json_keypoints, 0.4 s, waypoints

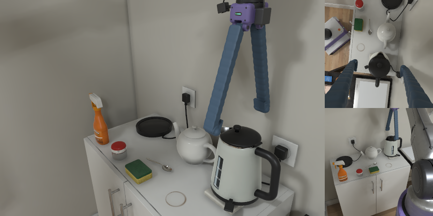R 470 -854 1076, 0 0 -100, 70 -71 0, 190. Camera -206 -748 1412, 90 15 -41, 15 -99 -4
{"arm": {"points": [469.2, -854.4, 1195.8, 396.1, -779.3, 1075.6, 543.0, -929.3, 1075.9]}}

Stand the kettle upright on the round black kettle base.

{"arm": {"points": [465.8, -862.8, 1049.6, 391.6, -788.5, 929.7, 539.8, -937.3, 929.6]}}
